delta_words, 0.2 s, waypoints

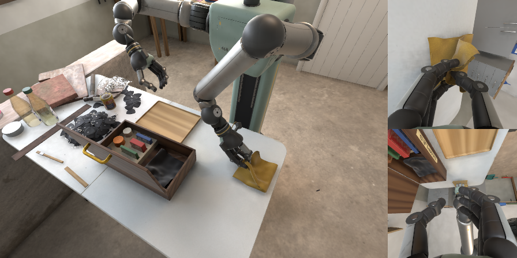R -165 488 683, 52 66 -54, 67 7 74, 26, tips 0 -23 145, 23 21 147, 0 21 147, -23 22 146. L 172 684 442, 57 72 -40, 59 -70 -41, 0, tips 0 5 145, 23 4 144, 0 -10 150, -23 4 144. Base. Camera 729, -3 74 67, 100 4 0

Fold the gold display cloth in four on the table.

R right 0 tipaway 0 open 1t500500500i500500500m500501500r500500500 L left 5 down 8 away 4 tipnear 2 ccw 1 tipright 2t500490495i500500500m500513495r500500500 B500500500
